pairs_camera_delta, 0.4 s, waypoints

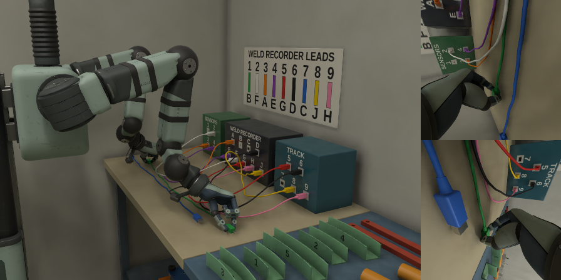R 49 221 1001, 30 88 -37, 89 -12 43, 3, tips 12 28 105, 13 49 105, 6 37 61, -8 34 53. L -245 84 1562, -21 60 77, -94 8 -32, 2, tips 13 -29 103, 13 -51 105, 5 -37 54, -8 -34 49. Base. Camera 466, 0 -97 -24

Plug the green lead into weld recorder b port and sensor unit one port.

R: position x=-2 y=-35 z=+3 rotation rx=-0.1 ry=-2.6 rz=-0.5 grip=-3 thumb thumb_x=+1 thumb_y=+7 thumb_z=-2 index index_x=+1 index_y=-5 index_z=-2 middle middle_x=+0 middle_y=+0 middle_z=-4 ring ring_x=+0 ring_y=+0 ring_z=-3 | L: position x=+5 y=-26 z=-3 rotation rx=+0.4 ry=+2.6 rz=+1.6 grip=-2 thumb thumb_x=+1 thumb_y=-7 thumb_z=-1 index index_x=+2 index_y=+8 index_z=-2 middle middle_x=+0 middle_y=+0 middle_z=-1 ring ring_x=+0 ring_y=-1 ring_z=-1 | base forward=+0 left=+0 turn_left=+0.0
